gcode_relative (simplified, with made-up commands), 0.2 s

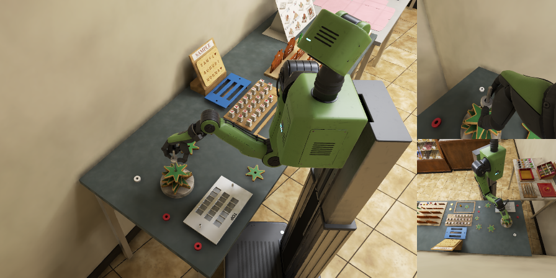R 479 -104 163, 17 39 -90, 92 -40 0, 13, tips 17 26 106, 17 64 108, 6 44 68, -10 41 61. Base. Camera 336 644 1159, 1 -65 -76, -100 -2 1

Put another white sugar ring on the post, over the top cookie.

G91 G1 X-0.2 Y0.2 Z-32.5 A0.0 B0.0 C-0.4 S10.9
